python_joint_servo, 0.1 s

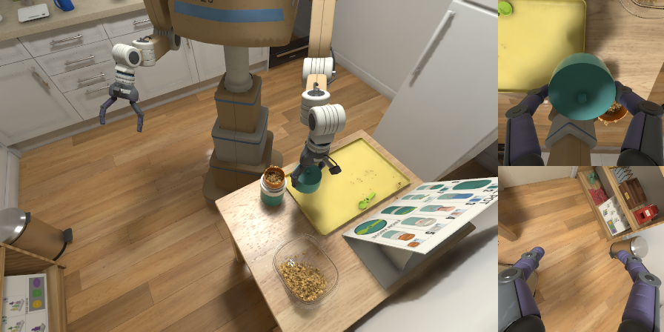R joints -15 5 -2 125 20 -71 56, 380 -340 208, 61 -13 -78, 19 -93 31, 106, tips 0 -62 146, 0 61 147. L joints 29 7 -2 78 22 -108 114, 447 339 190, 0 0 -100, 72 -69 0, 81, tips 0 50 146, 0 -47 147. Torso joints 652. Base. Camera 871 262 805, -56 -15 -82, -23 97 -2
right.servo_j([-0.253, 0.079, -0.034, 2.176, 0.354, -1.245, 0.974])
right.gripper.move(0.106)
right.move_thumb(0.000, -0.062, 0.146)
right.move_index(0.000, 0.061, 0.147)
left.servo_j([0.502, 0.114, -0.043, 1.364, 0.390, -1.883, 1.991])
left.gripper.move(0.081)
left.move_thumb(0.000, 0.050, 0.146)
left.move_index(0.000, -0.047, 0.147)
torso.move(0.652)
base.move(0.000, 0.000, 0.000)

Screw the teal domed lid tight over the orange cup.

right.servo_j([-0.254, 0.079, -0.033, 2.176, 0.353, -1.245, 0.974])
right.move_thumb(0.000, -0.061, 0.146)
left.servo_j([0.549, 0.051, -0.124, 1.321, 0.381, -1.879, 2.009])
left.gripper.move(0.066)
left.move_thumb(0.000, 0.009, 0.137)
left.move_index(0.000, 0.008, 0.128)
